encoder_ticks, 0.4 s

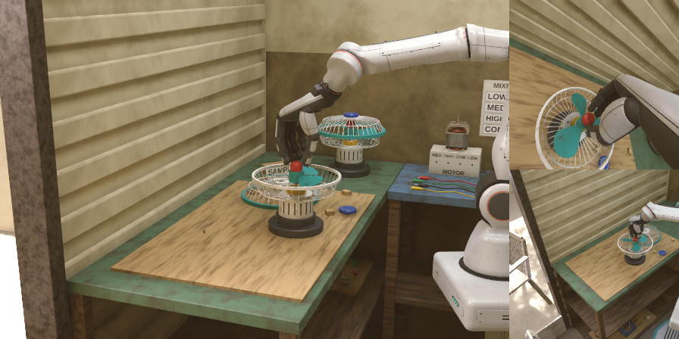R joints 16 -12 113 -34 53 19, 542 -176 1057, 1 -1 -100, 77 -64 1, 29, tips 17 38 176, 31 90 178, 5 87 179, -18 84 173, -40 86 155. Torso joints 412. Camera 665 1515 1490, -1 -96 -26, -100 1 0
2233,1917,3329,1662,2649,2270,29,17,38,176,31,90,178,5,87,179,-18,84,173,-40,86,155,412

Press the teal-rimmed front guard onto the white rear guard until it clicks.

2293,1942,3241,1715,2697,2142,53,21,29,176,30,104,178,5,104,178,-18,103,173,-39,107,155,412
